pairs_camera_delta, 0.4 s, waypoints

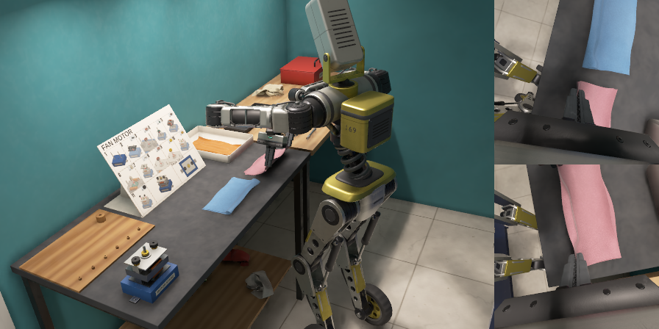R 179 -91 2082, -17 98 13, -88 -21 43, 3. L 85 -3 1932, -16 98 12, -88 -20 43, 2. Base. Camera 970, -7 -88 -47

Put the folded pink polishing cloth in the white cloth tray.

R: position x=-59 y=-115 z=-13 rotation rx=+1.3 ry=+5.3 rz=+11.3 grip=+3 | L: position x=-86 y=-123 z=+5 rotation rx=+1.9 ry=+5.4 rz=+11.9 grip=-2 | base forward=+0 left=+0 turn_left=+0.0
